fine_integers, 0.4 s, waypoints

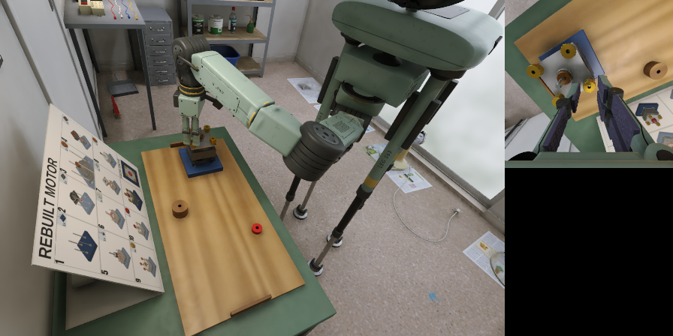R 601 -300 152, 0 0 -100, 77 64 0, 27. Base. Camera 975 207 646, -58 -42 -69, -68 72 14
60117,-29977,15189,13376,28375,-19,2651,0,0,0

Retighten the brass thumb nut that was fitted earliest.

59444,-31704,17361,2139,31349,-30,2653,-28,-11,-1
